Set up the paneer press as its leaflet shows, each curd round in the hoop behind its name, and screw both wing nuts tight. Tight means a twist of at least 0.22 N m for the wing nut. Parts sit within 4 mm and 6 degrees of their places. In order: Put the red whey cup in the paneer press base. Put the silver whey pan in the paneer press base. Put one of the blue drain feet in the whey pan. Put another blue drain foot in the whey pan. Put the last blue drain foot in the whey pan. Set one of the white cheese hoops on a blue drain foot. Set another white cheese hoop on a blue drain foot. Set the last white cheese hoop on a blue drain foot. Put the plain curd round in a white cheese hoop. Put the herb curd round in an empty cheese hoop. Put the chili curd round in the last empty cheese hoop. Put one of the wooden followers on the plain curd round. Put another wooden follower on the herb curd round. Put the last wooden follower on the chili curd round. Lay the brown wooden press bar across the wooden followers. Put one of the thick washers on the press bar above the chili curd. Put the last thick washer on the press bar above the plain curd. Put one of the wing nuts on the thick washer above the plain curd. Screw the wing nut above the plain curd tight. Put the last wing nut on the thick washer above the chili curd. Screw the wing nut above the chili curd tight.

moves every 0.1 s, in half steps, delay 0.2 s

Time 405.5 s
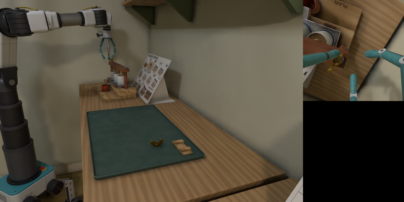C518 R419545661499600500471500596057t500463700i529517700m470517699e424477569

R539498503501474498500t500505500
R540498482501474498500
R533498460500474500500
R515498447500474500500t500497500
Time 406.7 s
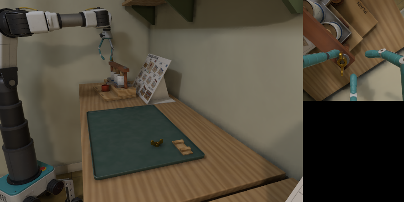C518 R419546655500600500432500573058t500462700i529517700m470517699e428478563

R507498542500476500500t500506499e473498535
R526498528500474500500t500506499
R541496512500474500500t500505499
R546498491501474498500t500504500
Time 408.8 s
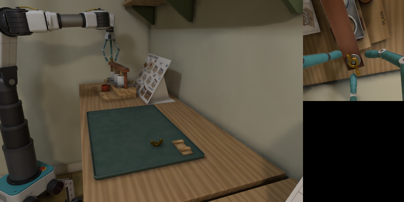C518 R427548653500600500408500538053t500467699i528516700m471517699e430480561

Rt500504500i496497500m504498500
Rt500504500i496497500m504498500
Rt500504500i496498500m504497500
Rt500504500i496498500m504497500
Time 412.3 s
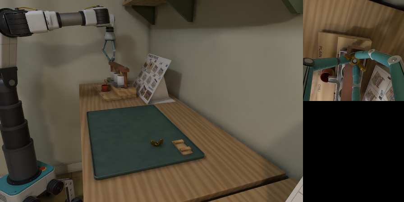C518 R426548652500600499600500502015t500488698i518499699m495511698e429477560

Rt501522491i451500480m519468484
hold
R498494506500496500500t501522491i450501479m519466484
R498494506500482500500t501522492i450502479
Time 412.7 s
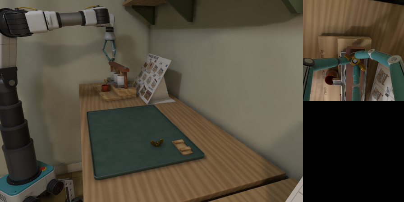C518 R426548652500600499600500496014t500488697i517500699m495510698e429477560

R504494505501478498500t501507498i474498492m509501498
Rt500495501i501497500m498513504
Rt500494501i502497500m496514504
R503494502500498500500i503498500m495511503
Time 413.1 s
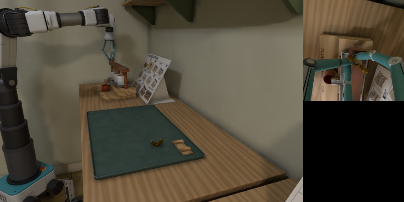C518 R426548653500600499600500504011t500493696i516503699m494490694e429477561

Rt500496500i502501499m496508501
Rt500496500i502502499m499507500
Rt500489501i505508500m493512501
Rt500484502i505510501m490510501
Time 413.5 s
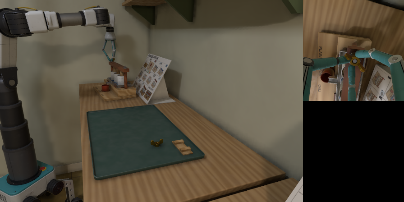C518 R427548653500600499600500506018t500486698i520500699m488503698e429477561

R493496503t500483502i503509501m491506501
Rt500488501i501506500m494501500
Rt500497501
Rt500505500i499502500
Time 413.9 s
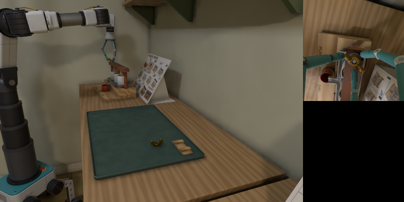C518 R427548653500600500600500506042t500470699i524510700m479514699e429477561

Rt500507500
hold
Rt500502500
hold
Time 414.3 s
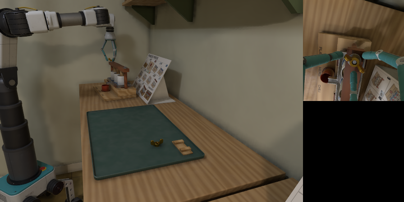C518 R427548653500600500600500507043t500471700i524514700m477514699e429477561

R497494498
R497482498
R499466492
R506446470
R516434443t500503500i497498500m501499501
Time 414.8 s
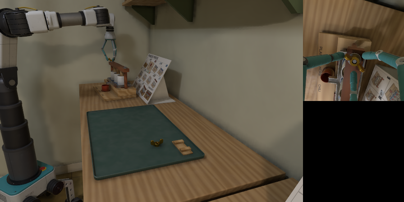C518 R427547653500600500600500507042t500472700i523514700m477514699e429477561

R527438414t500503499i496498499m503498500e536474418
R535448392t500512497i485491495m514492496
R538464380t500501500i499499500m501499500
R539474376t500509498i489494497m511493497
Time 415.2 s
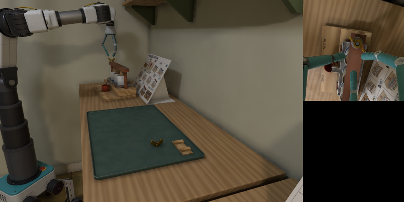C518 R430537643500600500600500507036t500475699i520512699m479513699e433473553

R539482376t500496502i507504503m494503503
R539484376t500497501m496502501
R539488376m493504502
R539490376
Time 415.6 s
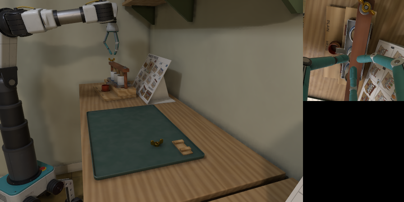C518 R438533623500600500600500507024t500480699i515509698m484509699e440472534

R537496379
R535500388
R526506411
R518510439
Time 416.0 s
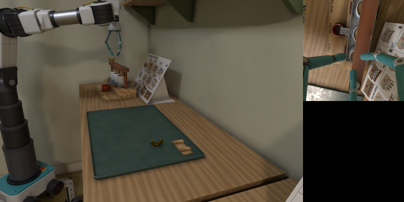C518 R445532602500600500600500507033t500477699i520512700m480511699e443475514

R508510469
hold
hold
hold
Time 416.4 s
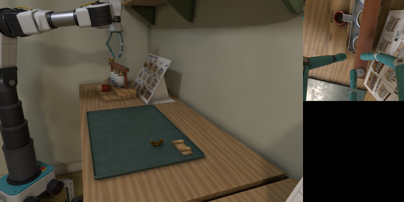C518 R448534592500600500600500507033t500477699i520512700m480511699e443478502

hold
B497496500
B489487500
B479476501
R504498488 B472467501
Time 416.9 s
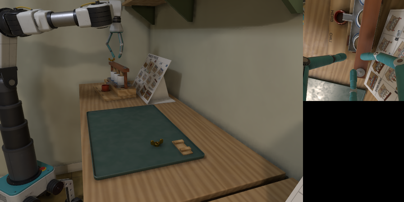C518 R448534592500600499600500507033t500477699i520512700m480511699e443478501

B470463500
B473467500
B481479500
B491493500
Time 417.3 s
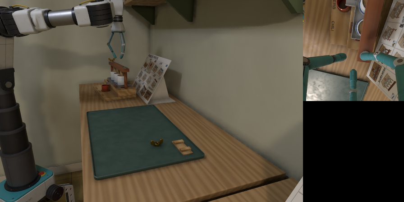C518 R455534576500600500600500507033t500477699i520512700m480511699e449479486

hold
hold
hold
hold
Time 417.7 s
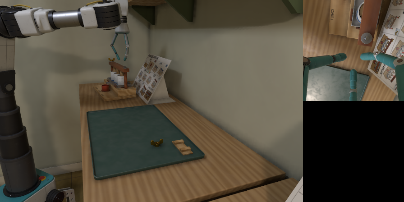C518 R459535569499600500600501507033t500477699i520512700m480511699e452478480

hold
hold
hold
hold
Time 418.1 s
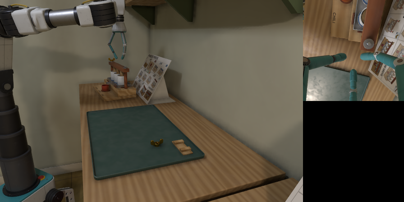C518 R457534570500600499600500507033t500477699i520512700m480511699e452478480

hold
R495498497
R502502484500498500500
R510508465500494500500
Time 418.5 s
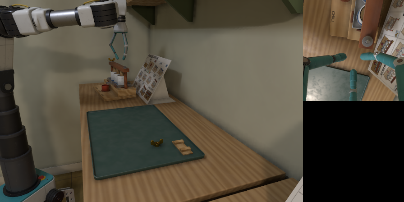C518 R458534569500600500600500507033t500477699i520512700m480511699e452478480

R520518433500490500500
R530528406500486500500
R536534383500482500500
R540538374500480500500
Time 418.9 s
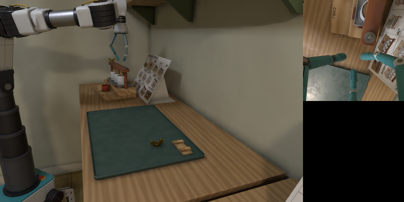C518 R460536565500600500600500510033t500477699i520512700m480511699e452480475

R540538371500480500500
R540540371500480500500
R540538371498480499500
R541538372498480499500
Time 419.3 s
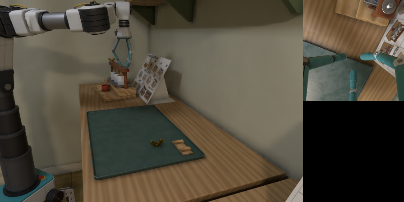C518 R467542545500600500598500520033t500477699i520512700m480511699e447485456

R541538372498480499500e446524410
R541540372500480500500e444526414
R540540371500480500500
R540540371500478500500
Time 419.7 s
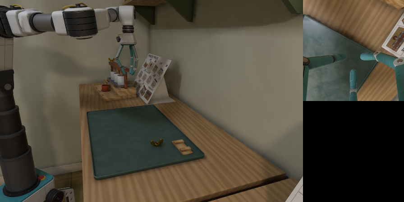C518 R474549523500600500595500532033t500477699i520512700m480511699e439489439

R541538372498478499500
R541538372498480499500e449516444
R541538372500480497500
R541538372501480498500
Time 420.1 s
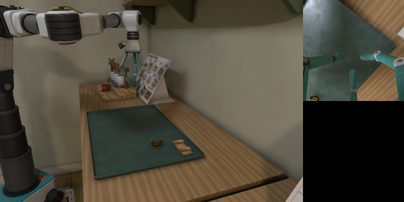C518 R482557502499600500590501543033t500477699i520512700m480511699e430492426

R540540371498480499500
R540540371498480499500
R541540372498480499500e469508475
R541540372500480500500
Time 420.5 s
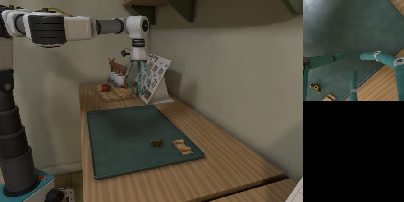C518 R490564480500600500584500554033t500477699i520512700m480511699e421494417

R541540372501480498500
R540542374498480499500
R540542374498480499500e498508499
R541546377498480499500
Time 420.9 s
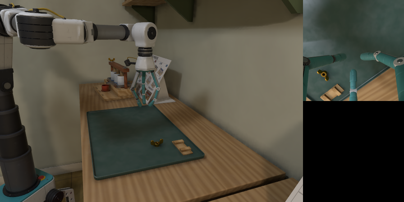C518 R497571458499600501578500563033t500477699i520512700m480511699e416495413

R539552383500480497500
R535556392500482497500
R524554421500486497500
R515546454
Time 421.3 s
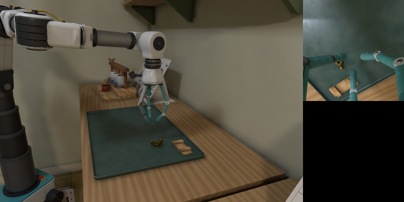C518 R505579437499600501570500572033t500477699i520512700m480511699e415496413

R505528482
hold
R497502500498500499500
hold
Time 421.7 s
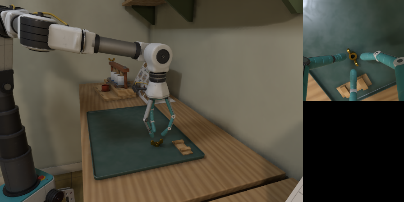C518 R509588427500600501565499576033t500477699i520512700m480511699e417497414

hold
hold
hold
hold
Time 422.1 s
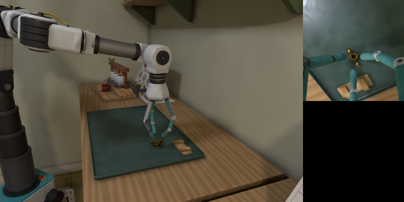C518 R509588426500600500565500576033t500477699i520512700m480511699e417497414

R498498503
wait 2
R499504504
R499514504
R499528504
R499538502
R497538500e517516517
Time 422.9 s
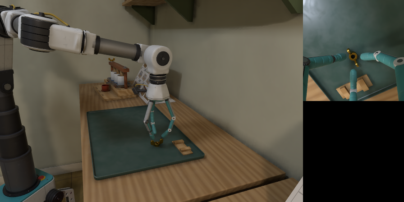C518 R509590427500600500565500576033t500477699i520512700m480511699e417497415

R496530502e520516517
R496520502e518514515
R496512502t500502500i497498500m502499500
R496508502t500504500i495497500m504498500
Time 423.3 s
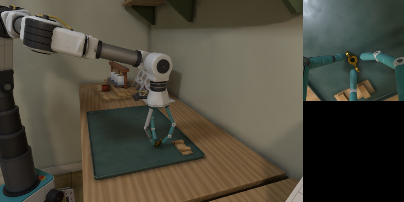C518 R509596427500600500565500576033t500477699i520512700m480511699e419499416

Rt500504500m504498500
Rt500504500i495497500m504498500
Rt500504500i495497500m504498500
Rt500504500i495497500m504498500
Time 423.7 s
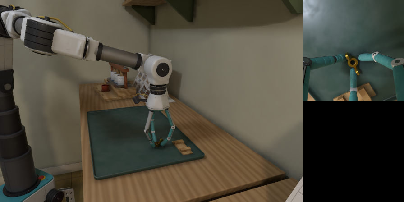C518 R509598427500600500565500576025t500480699i516509700m483510699e419499416

Rt500505500i499499500m504498500
Rt500505500m500501500
Rt500506500m499501500
Rt500505498i490494496m508495497
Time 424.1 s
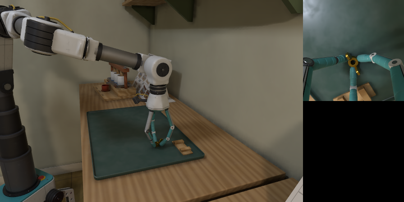C518 R509598427500600500565500576019t500484700i513508700m486508700e419499416

Rt500510495i481488492m517490493
R498490503t500514494i475486489m524486490
R495472507500498500500i476488490m524489490
R490452525500492500500i477489490
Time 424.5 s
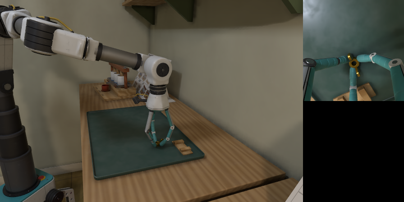C518 R509598427500600500565500576015t500487699i512506700m486507699e419499416

R480434557500480500500
R471426590499470502500i477490490m523490491
R464430614499462502500e498490499
R459438623499458502500e507494505
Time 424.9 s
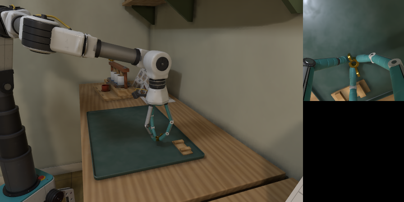C518 R508592430500600500562499579014t500488698i512506699m487507699e417497415

R459444628500456500500e513494509
R459448630502454501500e520496517
R458450632502454501500
R459452635502454501500i477490491m524491491
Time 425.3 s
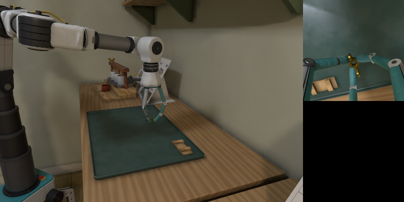C518 R502582450500600500542500591014t500488698i512506699m487507699e416496414

R457454634500456500500
R457454634500456500500e544496538
R458454632500456500500
R458454632502454501500t500512495i476491490
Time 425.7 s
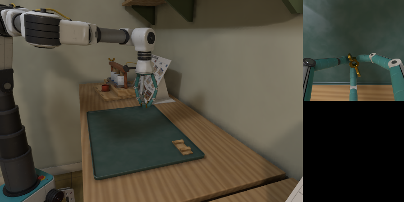C518 R495574472501600500516500599014t500489698i512506700m487508699e420494417

R458452632502454501500
R458452632500454503500
R458454632499454502500t500511497m525490490
R457454634500454500500
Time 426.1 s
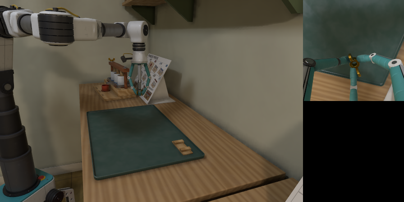C518 R488566494501600500490500599014t500489698i512507700m487508700e428493424

R458454632500454500500
R456452631502454501500
R456452631502456501500
R456452631502456501500
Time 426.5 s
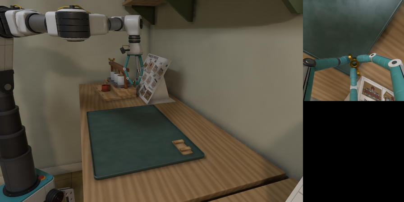C518 R482559517500600500463501593014t500489698i512507700m487508700e437490436

R456452631502454501500t500510496i475491490m525491490
R456452631502454501500
R456454631500454500500e535474610
R456456631501454498500e528466613
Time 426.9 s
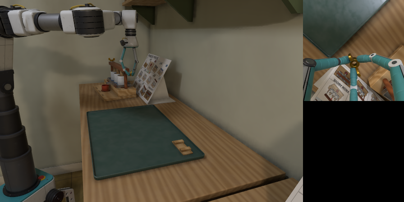C518 R475551539500600500440500580014t500489698i512507700m487508699e446487452

R455458632501454498500e524468618
R458464629501456498500e517472615
R458474625501458498500t500509497i475491490m526492490e511478616
R464492602502464501500e505482594
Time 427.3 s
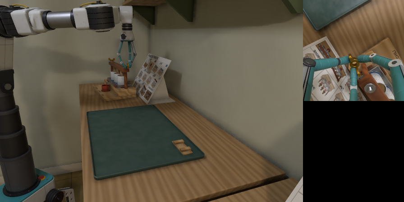C518 R468544562500600500421500561014t500489698i511508700m487508700e451481472

R475508570502476501500e502496563
R486516534503486500500
R492512511
hold
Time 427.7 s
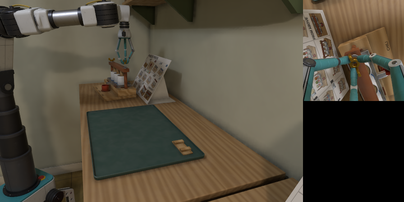C518 R462543580500600499410500543014t500489698i512508700m487509700e452478489

hold
Rt500508498i474492490
hold
hold
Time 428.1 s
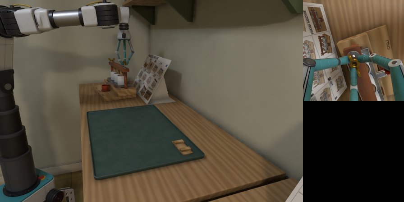C518 R461544582500600501408500540014t500489698i512508700m487509700e453479490

Rm527492489
R497496498
R496496495
hold
hold
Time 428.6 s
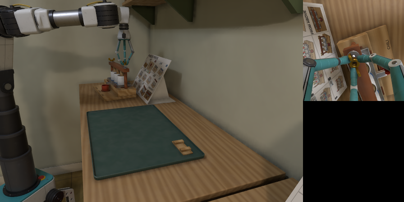C518 R461544582500600501409500540014t500489698i512508700m487509699e453479490

R497496498498500499500
Rt500507498i474492489
hold
hold
